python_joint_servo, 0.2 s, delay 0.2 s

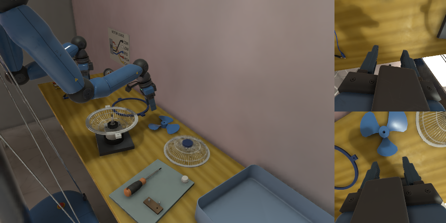R joints -16 20 79 -7 -86 27, 600 -94 168, 26 -5 -97, -20 -98 -1, 56. L joints 4 -8 124 0 -112 -26, 385 239 217, 8 0 -100, -37 -93 -3, 55. Torso joints 831. Base. Camera 43 -947 718, 53 68 -50, 80 -59 5
right.servo_j([-0.277, 0.356, 1.379, -0.114, -1.498, 0.477])
right.gripper.move(0.056)
left.servo_j([0.076, -0.136, 2.172, 0.002, -1.958, -0.458])
left.gripper.move(0.055)
torso.move(0.831)
base.move(0.000, 0.000, 0.000)

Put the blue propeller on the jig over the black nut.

right.servo_j([-0.189, 0.520, 1.009, 0.019, -1.152, -0.043])
left.servo_j([0.078, -0.138, 2.174, 0.002, -1.958, -0.459])
